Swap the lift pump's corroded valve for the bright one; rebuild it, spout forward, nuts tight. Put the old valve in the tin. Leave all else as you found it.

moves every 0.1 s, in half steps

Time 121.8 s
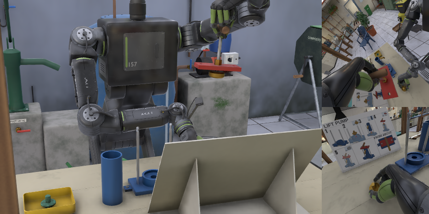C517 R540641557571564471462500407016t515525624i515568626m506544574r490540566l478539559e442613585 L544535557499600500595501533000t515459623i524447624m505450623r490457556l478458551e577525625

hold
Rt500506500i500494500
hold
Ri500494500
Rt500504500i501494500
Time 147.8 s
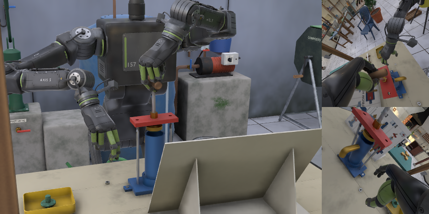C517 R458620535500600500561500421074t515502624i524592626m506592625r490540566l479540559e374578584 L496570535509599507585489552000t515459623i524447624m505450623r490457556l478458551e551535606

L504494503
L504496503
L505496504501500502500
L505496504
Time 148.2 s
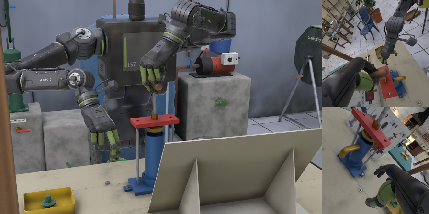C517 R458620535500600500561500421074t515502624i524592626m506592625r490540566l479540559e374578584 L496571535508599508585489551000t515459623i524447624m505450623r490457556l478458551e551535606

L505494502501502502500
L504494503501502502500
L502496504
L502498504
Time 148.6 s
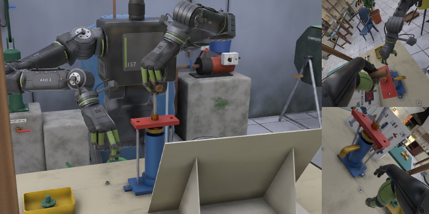C517 R458620535500600500561500421074t515502624i524592626m506592625r490540566l479540559e374578584 L497572535507599509586489550000t515459623i524447624m505450623r490457556l478458551e550536606

L502498504
L503502505
L501504506
L500508504
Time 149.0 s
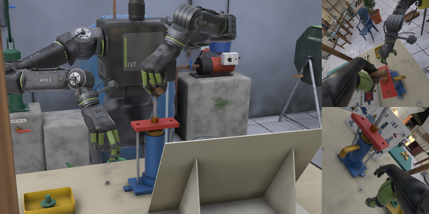C517 R458620535500600500561500421074t515502624i524592626m506592625r490540566l479540559e374578584 L497574535507599509586489550000t515459623i524447624m505450623r490457556l478458551e551537606

L502508504
L502502504
hold
L501492506
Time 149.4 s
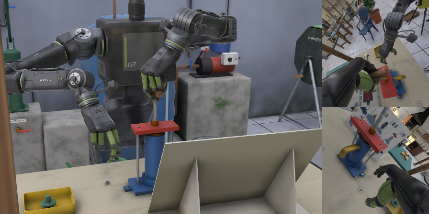C517 R458620535500600500561500421074t515502624i524592626m506592625r490540566l479540559e374578584 L497576535507599509586489550000t515459623i524447624m505450623r490457556l478458551e552538605

hold
hold
L502492504
hold
Lt508469483m500504499
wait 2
L500496504
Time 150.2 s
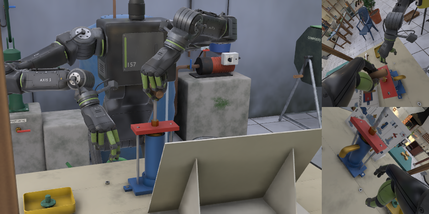C517 R458620535500600500561500421074t515502624i524592626m506592625r490540566l479540559e374578584 L497576535507599509586489550000t515459623i524447624m505450624r490457556l478458551e552539606

L500500504
L503506505
L503512505
L502522504
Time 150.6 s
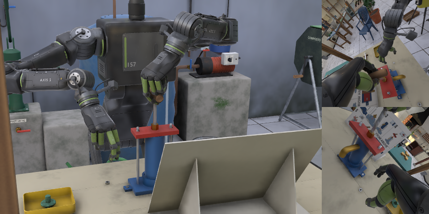C517 R458620535500600500561500421074t515502624i524592626m506592625r490540566l479540559e374578584 L497579535507599509586490550000t515459623i524448624m505450624r490457556l478458551e553540605

L502530504e500516496
L500542504e504520498
L500544504e503522496
L500534504e500520496
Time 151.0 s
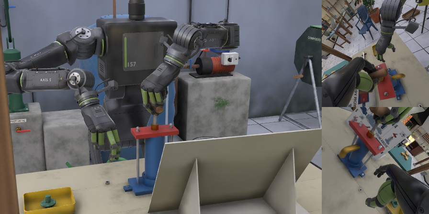C517 R458620535500600500561500421074t515502624i524592626m506592625r490540566l479540559e374578584 L497588535507599508586490550000t515459623i524448624m505450624r490457556l478458551e554544605

L502528504t506476488i495518491m500503498e498514496
Lt502491497i498506498m500501500
L501502506500500500500t500501500i500499500m500499500
Lt500503500i500497500m500497500
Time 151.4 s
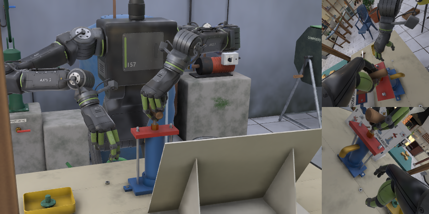C517 R458620535500600500561500421074t515502624i524592626m506592625r490540566l479540559e374578584 L497591535507599509586489550000t514461623i525445625m505450624r490457556l478458551e555546605

L502496504t500505500i500496500m500495500
Lt500518501i501486500m500478501r500502505l500502504
Lt500519501i499479499m500476500r500501504l500501503
Li498481499m501476499r500502507l501502506
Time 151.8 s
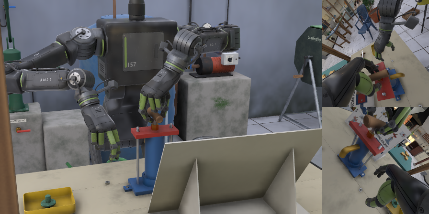C517 R458620535500600500561500421074t515502624i524592626m506592625r490540566l479540559e374578584 L497591535507599509586489550034t514477624i525428625m505428624r490458560l478460554e555546605

Li499492500m501486499r500500504
L502498504i500500501m501498501l500500503
Lm500504502r500500502l500500502
Lm500506501r500500502l500500502
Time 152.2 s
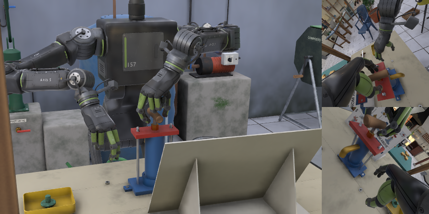C517 R458620535500600500561500421074t515502624i524592626m506592625r490540566l479540559e374578584 L497591535507599509586489550042t514481624i524425625m506423625r490459564l478460558e555546605

hold
Lm500502500r500501501
Lr500501501
hold
hold
L501498502
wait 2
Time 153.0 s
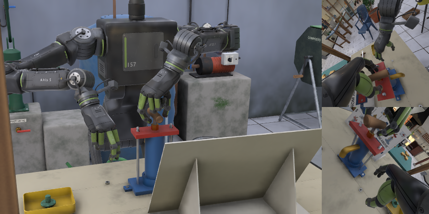C517 R458620535500600500561500421074t515502624i524592626m506592625r490540566l479540559e374578584 L497591535507599509586489550041t514481624i524425625m506426625r490460566l478460559e555546605

hold
L502484504
L505470504
L513456511498494501500
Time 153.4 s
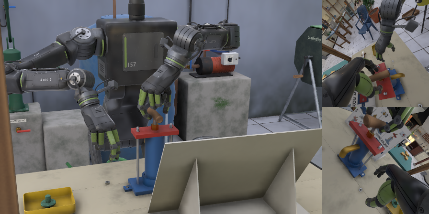C517 R458620535500600500561500421074t515502624i524592626m506592625r490540566l479540559e374578584 L497588535507599509586489550041t514481624i524425625m506426625r490460566l478460559e554544605

L527454520498488501500
L551464536496478502500
L570482549493470504500e594472552
L581494558493464504500
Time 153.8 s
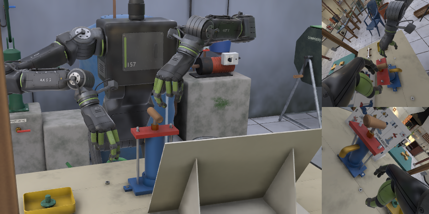C517 R458620535500600500561500421074t515502624i524592626m506592625r490540566l479540559e374578584 L509581543504600505575493565041t514481624i524425625m506426625r490460566l478460559e569539613

L582498560493462504500
R499498503 L577500558493464504500
L571500555495466503500
L555500543496474502500e546488557
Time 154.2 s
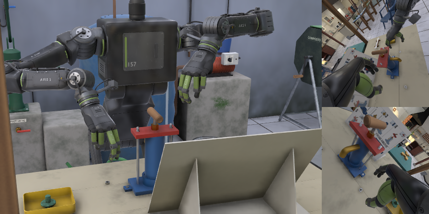C517 R458620535500600500561500421074t515502624i524592626m506592625r490540566l479540559e374578585 L523581553501600501558498582041t514481624i524425625m506426625r490460566l478460559e587536629

L538498527496484502500
L518498513
L505498504500498500500
hold
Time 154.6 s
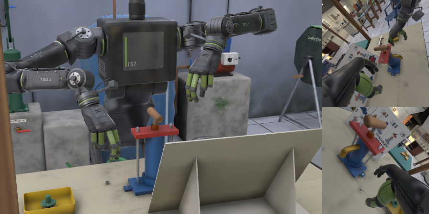C517 R458620535500600500561500421074t515502624i524592626m506592625r490540566l479540559e374578585 L528581556500600500551500586041t514481624i524425625m506426625r490460566l478460559e591535635

L499498503
hold
Lt501503501i499496501m500504498
Lt501512502i497485502m499517488
Lt500523501i495479501m499529468
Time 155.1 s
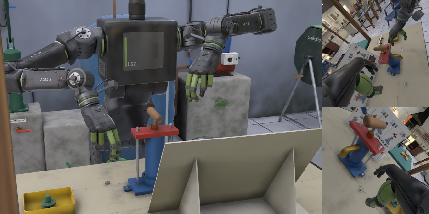C517 R458620535500600500561500421074t515502624i524592626m506592625r490540566l479540559e374578585 L528581556500600500552500586044t515485625i523420627m506432622r490460566l478460559e591534634

Lt500525499i494475498m500525458
Lt500520497i494483496m501513464
Lm501503484
Lm500501493
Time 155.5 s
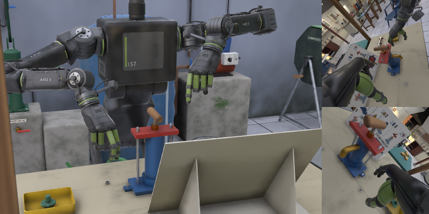C517 R458620535500600500561500421074t515502624i524592626m506592625r490540566l479540559e374578585 L528581556500600500552500586070t515511623i516395624m506456578r490460566l478460559e591534634

Lm500500496
hold
hold
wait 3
Rt500499500i500501500m500497499
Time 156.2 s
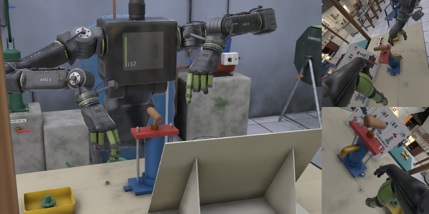C517 R458620535500600500561500421074t515502624i524592626m506592625r490540566l479540559e374578585 L528581556500600500552500586072t515512623i515395624m506456574r490460566l478460559e591534634

Rt500496500i497505500m499483494
Rt500490500i494510499m499464479
Rt500488499i493511499m500457458
Rt500490499i494509498m501470457
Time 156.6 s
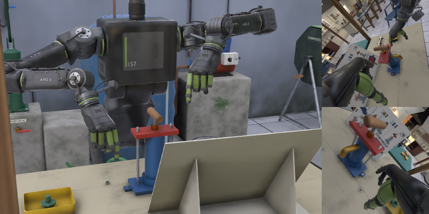C517 R458620535500600500561500421070t515492624i517603625m505549594r490540566l479540559e374578585 L528581556500600500552500586072t515512623i515395624m506456574r490460566l478460559e591534634

hold
hold
Rm500500496
hold
Rm500500499
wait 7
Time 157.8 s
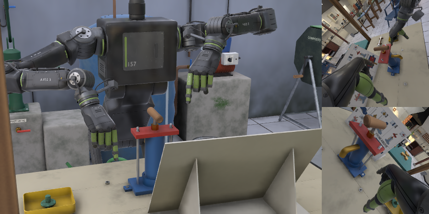C517 R458620535500600500561500421070t515488623i515603625m506544574r490540566l479540559e374578585 L528581556500600500552500586072t515512623i515395624m506456574r490460566l478460559e591534634

R501504502t500506501i500493501 L498508505500496500500t500489502i499512502
R502514504t500511501i500488501 L495522507500490500500t500484501i499518498
R502530504t500514501i500489500 L492540511500482500500t500485500i500516496
R502542504t500512498 L488558516499476498500t500490495i500513487
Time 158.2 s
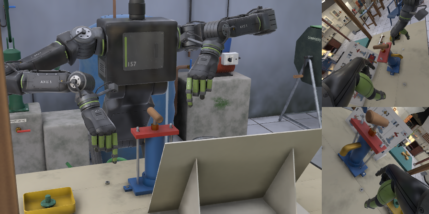C517 R458623535500600500561500421054t515498624i515591626m506544574r490540566l479540559e374579585 L527586557500600500545500589049t515498624i515412623m506456574r490460566l478460559e591535634

R504552503t500511492i500493490 L483572518499470498500t500491489i501512485e490506485
R504556503499500498500t501513483i501488482 L479582520500466500500t500489483i501511488e485512476
R504550503t501510485i501489484 L479586520500464500500t501490486i502510494
R502538504t501511489i501491490 L479584520500464500500t501488492i501509499
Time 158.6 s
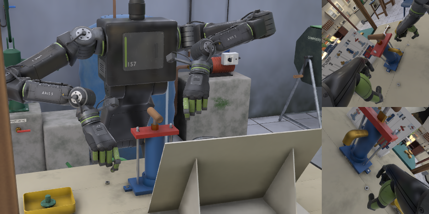C517 R459635535500600500561500421031t516514610i516578610m506544574r490540566l479540559e375583586 L523604561500600500523500597029t516485609i516426608m506456574r490460566l478460559e589538630

R502522504500500500500t501511496i501490498 L484582517500468500500t501490497i500505500
R502510504t501510499i501489500 L487578514498474501500t501490499i500505500
Rt500501499i500498499 L491572512498482501500t500501499i500502499e481546474
Rt500507498i501494497m500500498r500500498l500500499e500494496 L495568507500490500500t500497499i501508497m500500498r500500498l501500499
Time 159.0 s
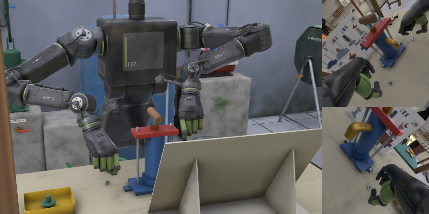C517 R459639536500600500561500421016t517525607i517568608m506544574r490540566l479540559e376585586 L519621563500600500504500600015t517474606i517433608m506456574r490460566l478460559e585548623

Rt500504500i500498500m500500501r501500500l500499501 L499562503t500500501i500502500m500500501r500500501l501500500
Rt500502499i501492498m500500499r500500499l500499500 L502558504500498500500t500498501m500500501r500500501
Rt500498501i500500502m500500501r500500501l500500501 L502548504t501498500
Rt501502499i501496499m500500499 L502536504t501494498i501506498m500500498r500500499l500500499
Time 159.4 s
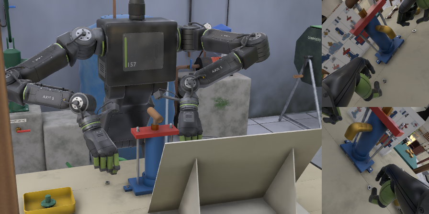C517 R459638536500600500561500421011t517527606i518563606m506543573r490540565l479539559e375584586 L519634563500600500502500600013t517474607i517435608m506457574r490460566l479460559e584557621

Rt501510497i501492497m500500497r500501498l501501498 L499520503t501498500i500500501m500499500r499500500l500500501
Rt500501500i499502500m500500501r500500501l501500500 L501508502i500499500m500500501r499500500
Rr500500501 L501502502m500500501r500500501
Rm500500502
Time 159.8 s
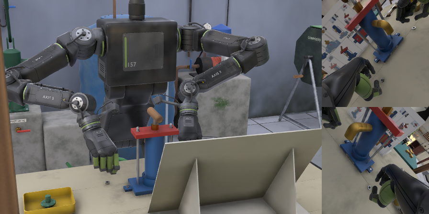C517 R459638536500600500561500421008t517530605i518563607m506543574r490540566l479539559e375584586 L519637563500600500502500600011t518471607i518435607m506456575r490460566l479460560e583559621

Rt500498501m500500501
hold
hold
R501508502t500502500i500498500m500500499r500500499 L501508502500502500500
R501520502t500501500i500499500m500501500r500500499 L502520504500506500500e496506497
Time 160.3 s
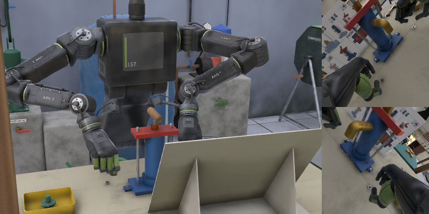C517 R459640536500600500561500421010t517529606i517565607m506543574r490540566l479539559e375584586 L519638563500600500503500600011t518472607i518435607m506457574r490460567l479461560e583560621

R499532503500502500500r499500500 L500532504498508501500
R498536501t500499500r500500501 L500536504498510501500
R501532502 L502534504
R502522504 L501522502
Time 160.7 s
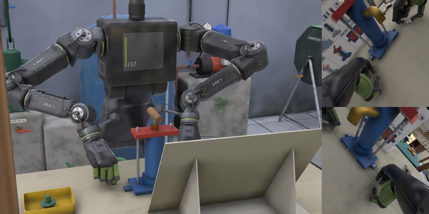C517 R459647535500600500561500420011t517529606i517565607m506544574r490540566l479539560e376587587 L519645563500600500508500600011t518472607i518435607m506457574r490460567l479461560e583564621

R501512502 L499514503
R501508502 L501508502
hold
R501500502
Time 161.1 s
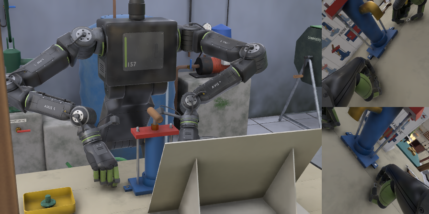C517 R459649535500600500561500420011t517529606i518565607m506544574r490540566l479539560e377588587 L519647564500600500508500600011t518472607i518435607m506457574r490460567l479461560e583566621

Rt500505500i500496500 L501498502500502500500t499495500i500504501
Ri500496501
Lt500495500i501505500
Ri500496500 Li501506500
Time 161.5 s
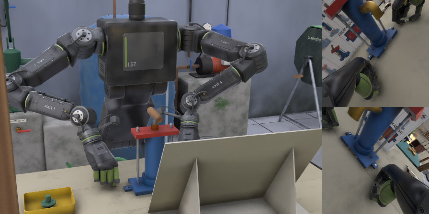C517 R459649535500600500561500420005t517533606i518562607m506544574r490540566l479539560e377588587 L519647563500600500509500600004t517467607i518439608m506457574r490460567l479461560e583565621

Ri500495500 Li501506500
Rt500501500 Lt500499500i500505500
Rt500499500i500500501 Lt500501499i500501499r500500499l500500499
Rt501501499i500499499m500500499r500500499 Lt500498497i500502497m500500498r500500498l500500498
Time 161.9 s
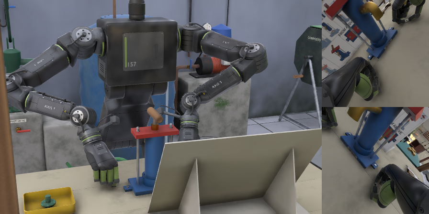C517 R459649535501600500561500420003t517533606i518559608m506544574r490540566l479539560e377588587 L519647563500600500509500600003t517467607i518442608m506457574r490460566l479461560e583565621

Rt501503498i501497498m500500497r500500497l500500498 Lt501496496i501504496m500500497r500500497l500500497
Rt501505497i501495497 Lm500500497r500500497
Ri501496498m500500497r500500497l501500497 Lt500495498i501506497m500500497r500500497l501500497
Rt500505498i500495498m500500497r500500497 Lm500500497r500500497
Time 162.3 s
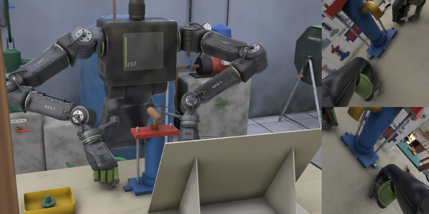C517 R459649535500600500561500420002t518534605i519559607m506544571r490540563l479539557e377588587 L519647563500600500509500600002t518466605i518442607m506457570r490460562l479460556e583565621

Ri501495498m500500497r500500497l501501497 Lm500500497r500500497l501499498
Rm500500497r500500497 Lm500500497r500500497l500500498
Ri501494498m500500497r500500497l500500498
Rm500500497r500500497l500500498 Li501507497m500500497r500499497l500500498
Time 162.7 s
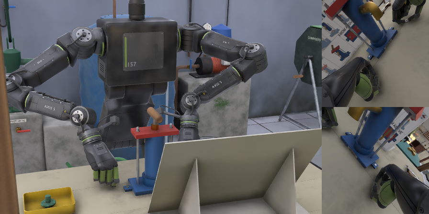C517 R459649535500600500561500420002t518534605i519558607m506544567r490540560l479540554e377588587 L519647563500600500509500600002t518466606i518442607m506457567r490460559l479460554e583565621

hold
R499498503m500500497r500501498l500501498 Lm500500497l500499498
R499496503 L501494502
R501484502 L501482502m500499498r499499499
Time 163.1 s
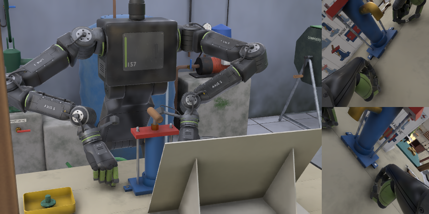C517 R459649535500600500561500420002t518534606i518558607m506544564r491541558l479540552e377588587 L519647564500600500509500600002t518466606i518442608m506456564r490459558l478459552e583565621

R503468501m500501498r499501499l500501499 L502464499
R504444500498496501500 L502442495500502500500m500499499l500499499e504454500
R508422498498492501500e497486495 L500418491500504500500r500499499e503436501
R511406499500490500500r500501499e500468484 L499400489500506500500e505428504
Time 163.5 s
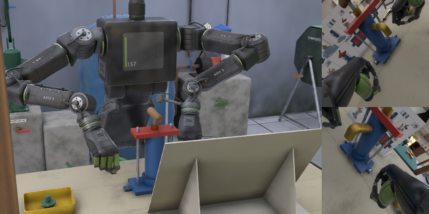C517 R460636535500600500564500423002t518534606i518558608m506545562r490541557l478541551e376585586 L519633562500600500511500599002t518466606i518442608m506455563r490458556l478458551e584556621

R512400498501490502500 L499392489500506500500e503424510
R512394496501488502500 L501390488500508500500e503426514
R512394498500488500500 L500390487500508500500e499432514
R514394497500488500500 L499394485500506500500e496438514
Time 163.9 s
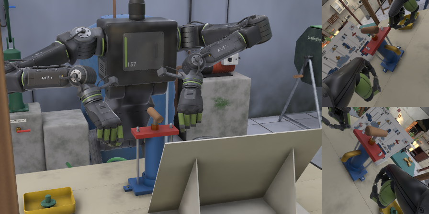C517 R462616534500600500569500428002t518534606i518558608m506545562r490542556l478541551e377577582 L519613559500600500516500599002t518466606i518442608m506455563r490458556l478458551e584541624

R515400499501488502500 L497404481500506500500e492446511
R522414495500488500500 L492422473500508500500
R536438492500490500500 L485450460500508500500
R548464488500490500500 L478474451500508500500
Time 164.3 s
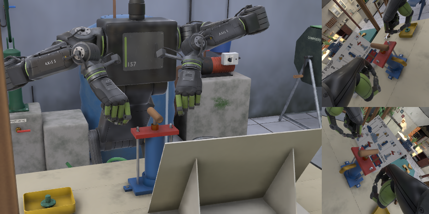C517 R469598532500600500576500435002t518534606i518558608m506545562r490542556l478541551e383573576 L516596551501600500521500598002t518466606i518442608m506455563r490458556l478458551e581533624

R558484485500490500500 L474490444500508500500
R557496488498492501500 L474496444498506501500
R552496490498494501500 L475498450498506501500
R538496495498496501500 L484498466
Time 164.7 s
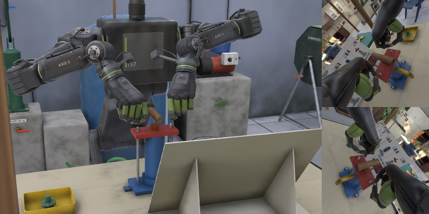C517 R479597529500600500579500439002t518534606i518558608m506545562r490542556l478541551e394573570 L511595541500600500526500597002t518466606i518442608m506455563r490458556l478458551e573535617

R524496498 L490496481498504501500
R510496501500498500500 L496496493
hold
L501498502
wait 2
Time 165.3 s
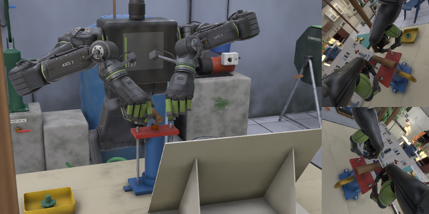C517 R482597528500600500580500440002t518534606i518558608m506545562r490542556l478541551e397573568 L509595537500600500528500596002t518466606i518442608m506455563r490458556l478458551e571536615

hold
R505504504 L497502504
R506508506 L496508505e494498497
R507510508 L493512504
R507512508 L493512504
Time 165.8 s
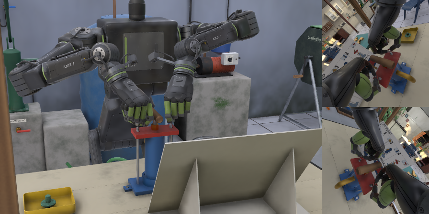C517 R482599529500600500580500440002t518534606i518558608m506545562r490542556l478541551e397574568 L508597538500600499528501596002t518466606i518442608m506455563r490458556l478458551e570536615

R506512506 L496512505502498499500
R502508504 L500510504
R499506503 L502506504500500500500
R499508503 L501506502
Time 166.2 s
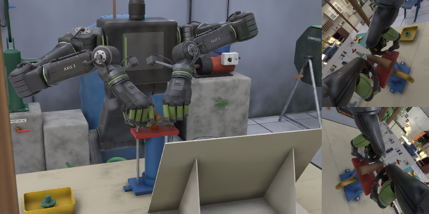C517 R483601529500600500580500440002t517535605i518558607m506545562r490542556l478541551e397575569 L508600538500600500527500596002t518466606i518442608m506455563r490458556l478458551e570537614

R501506502t500505499i501494497r500501500 L501502502
hold
hold
Rt500502500i500497499 Lt500498499i501504498
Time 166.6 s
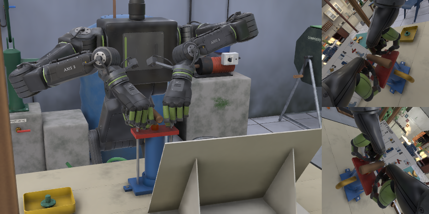C517 R483601529500600500580500440002t517535605i519557607m506545562r490543556l478541551e397576569 L508600538500600500527500596002t518466606i518442608m506455563r490458556l478458551e570538614

Rt500500499i500499500r500499500 Lt501500500i500501500
Rt500498500i500502500 Lt500502500i500498500
Rt500496500i499505500 Lt500505502i499495500
Rt500495501 Lt499505500i499494500
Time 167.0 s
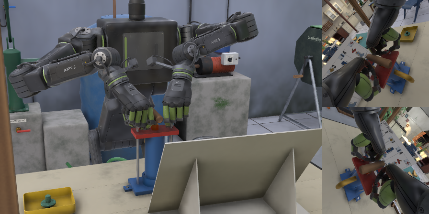C517 R483601529500600500580500440003t517533605i518558607m506545562r490542556l478541551e397576569 L508600538500600500527500596003t518467606i518442608m506455563r490458556l478458551e570538614

Lt500503500i499495500m500501505r500502503l500501501
Rt500499500i500502500m500499502r500500501l500499501 Lm500502507r500502506l501502505
Ri500502500m500499506r500498503l501498503 Lm500502508r500500505l500502504
R500498504501500493500m500500507r500499506l500498505 L502498504497500506500m500500506r500500503l501502504
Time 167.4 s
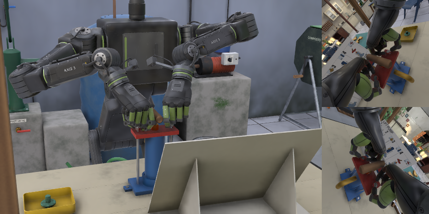C517 R483602529500600500580500440009t517529606i518563607m506544564r490541557l478540552e397576569 L508600538500600500527500596009t518471607i518436608m506457569r490460561l478460555e570538614

R498500505505500484500m500500506l500499503 L503502505493500517500m500499505r500500502l500501504
R497502506507500476500t500500501m500500506r500500503l500500502 L504504507493500524500r500500502l501500504
R498502505508500473500m500499505r500500502l500500502 L503502505491500525500r500500502
R500500504506498478500r500500502 L502500504495480521500r500500502e525530512
